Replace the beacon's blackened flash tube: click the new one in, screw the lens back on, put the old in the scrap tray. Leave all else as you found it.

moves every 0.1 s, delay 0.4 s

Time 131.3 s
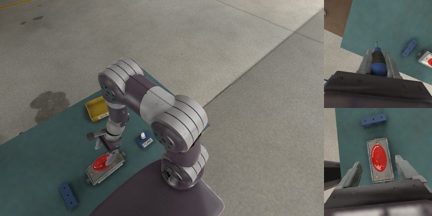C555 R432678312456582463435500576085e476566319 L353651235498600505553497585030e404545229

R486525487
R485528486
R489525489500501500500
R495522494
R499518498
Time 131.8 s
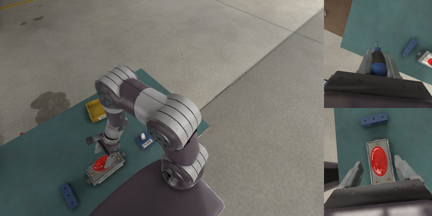C555 R428686310457582462434501575080e472571319 L353652235498600505553497585030e402545229

R501516500
R501509500
hold
hold
hold
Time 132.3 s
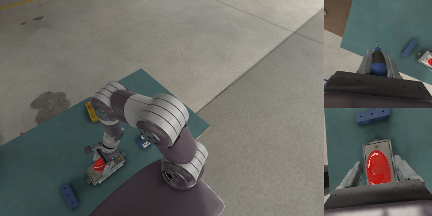C555 R424699306457582462434501576080e466584318 L353652235498600505553497585030e403545229

hold
R502499500500500500460
R501499500500500500460
R501499500500500500460
R502499500500500500490
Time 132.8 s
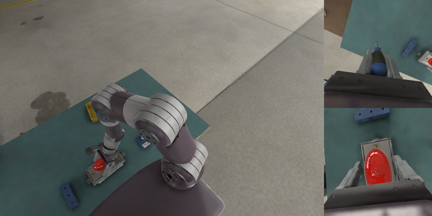C555 R424700306457582462435501576080e465586318 L353652235498600505553497585030e403545229

R502499500500500500490
R501499500500500500490
hold
hold
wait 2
R502497500
